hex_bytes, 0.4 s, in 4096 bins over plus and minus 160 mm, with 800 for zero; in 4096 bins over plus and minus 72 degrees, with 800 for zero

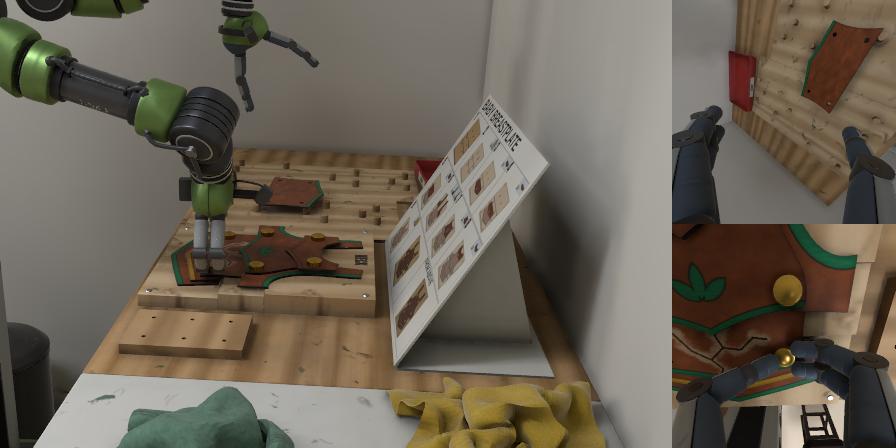R -157 450 1060, 1 100 -1, 2 -1 -100, 11, tips 0 -13 127, 12 15 131, -12 14 130. L -97 257 1527, 58 81 11, -79 59 -15, 126, tips 0 75 145, 12 -74 147, -12 -74 147. Base. Camera 453, 1 33 94, 100 -4 0

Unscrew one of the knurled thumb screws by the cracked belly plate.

7F28068047F88032A8FFF8008008008008008008008008008027FE803800800800000800800800800800800800800800800800800
